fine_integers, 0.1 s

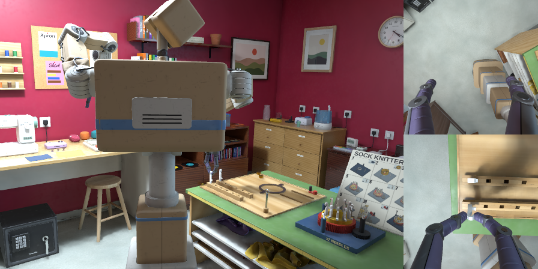R 446 -255 870, 0 0 -100, -87 -50 0, 10, tips 0 -14 147, 0 13 148. L 454 281 1206, 0 0 -100, 0 -100 0, 126, tips 0 75 146, 0 -74 147. Base. Camera -1189 4 1380, 97 -12 -19, -12 -99 2
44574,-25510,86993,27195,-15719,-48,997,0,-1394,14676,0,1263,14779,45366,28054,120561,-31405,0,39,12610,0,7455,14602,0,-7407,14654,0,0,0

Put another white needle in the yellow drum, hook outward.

44613,-25441,87736,27190,-15720,-46,0,0,-906,14374,0,263,14278,45371,28065,120557,-31399,1,25,12610,0,7456,14602,0,-7407,14654,3,3,0
